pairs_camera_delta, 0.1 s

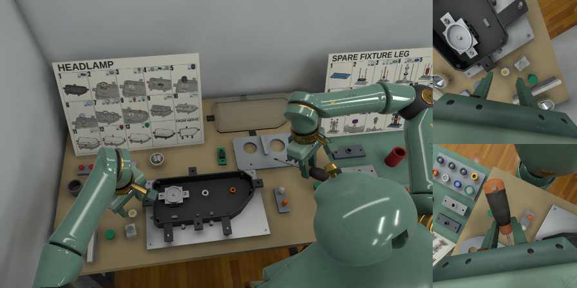R 257 72 895, 25 75 62, -67 59 -44, 26. L -233 166 876, -3 57 82, -60 64 -47, 50. Base. Camera 902, 4 -57 -82

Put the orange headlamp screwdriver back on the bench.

R: position x=+8 y=+11 z=+10 rotation rx=+3.1 ry=-17.2 rz=-19.0 grip=-10 | L: position x=-8 y=+10 z=+12 rotation rx=-0.3 ry=-0.8 rz=+0.5
